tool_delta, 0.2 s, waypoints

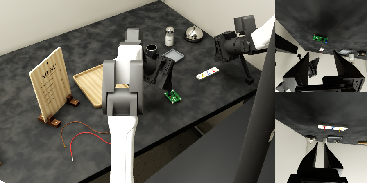R 272 831 1063, -42 57 71, -86 1 -51, 20. L 50 826 917, 63 67 39, -66 20 72, 75. Camera 903, -3 68 73, 100 4 0

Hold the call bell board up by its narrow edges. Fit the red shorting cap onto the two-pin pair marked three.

R500500500 L498503524504501522500
